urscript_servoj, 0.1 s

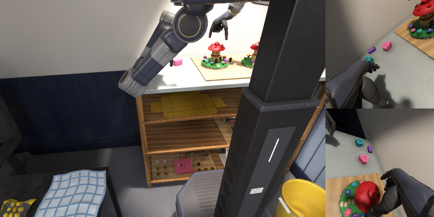R joints 36 92 -83 83 89 -60 3, 572 -81 1041, 0 0 -100, 72 70 0, 62, tips 15 -6 124, 15 98 125, 6 44 74, -10 40 66, -21 40 59. L joints 71 46 -73 130 36 -98 32, 407 234 975, 0 0 -100, -100 0 0, 96, tips 15 12 123, 21 -106 124, 4 -106 125, -13 -107 122, -28 -104 102. Torso joints 584. Base. Camera -532 367 1303, 83 -8 -55, -11 -99 -3
servoj([0.6335, 1.6069, -1.4520, 1.4542, 1.5543, -1.0460, 0.0577]) # right
rq_move(91) # right
set_thumb([0.015, -0.006, 0.124]) # right
set_index([0.015, 0.098, 0.125]) # right
set_middle([0.006, 0.044, 0.074]) # right
set_ring([-0.010, 0.040, 0.066]) # right
set_little([-0.021, 0.040, 0.059]) # right
servoj([1.2401, 0.8004, -1.2713, 2.2752, 0.6327, -1.7057, 0.5624]) # left
rq_move(0) # left
set_thumb([0.015, 0.012, 0.123]) # left
set_index([0.021, -0.106, 0.124]) # left
set_middle([0.004, -0.106, 0.125]) # left
set_ring([-0.013, -0.107, 0.122]) # left
set_little([-0.028, -0.104, 0.102]) # left
set_torso([0.584])
set_base([0.000, 0.000, 0.0000])

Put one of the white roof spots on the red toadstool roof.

servoj([0.6449, 1.5994, -1.4394, 1.4262, 1.5698, -1.0573, 0.0111]) # right
rq_move(130) # right
set_thumb([0.015, 0.005, 0.122]) # right
set_index([0.015, 0.086, 0.120]) # right
set_middle([0.006, 0.043, 0.075]) # right
servoj([1.2390, 0.8006, -1.2714, 2.2750, 0.6322, -1.7059, 0.5631]) # left
